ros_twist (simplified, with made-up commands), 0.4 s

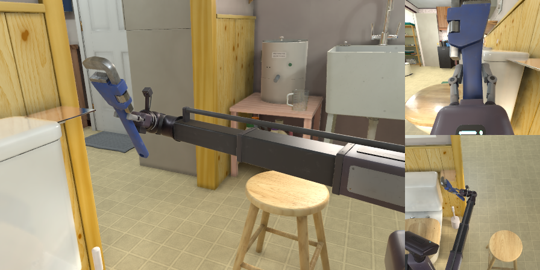R 135 904 889, -92 1 39, 4 100 6, 34. Camera -566 349 1120, 86 38 -32, 40 -92 -3

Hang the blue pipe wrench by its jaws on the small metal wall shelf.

twist: {linear: {x: -0.059, y: 0.062, z: 0.090}, angular: {x: -0.10, y: 0.53, z: 0.01}}
gripper: {position: 0.000}
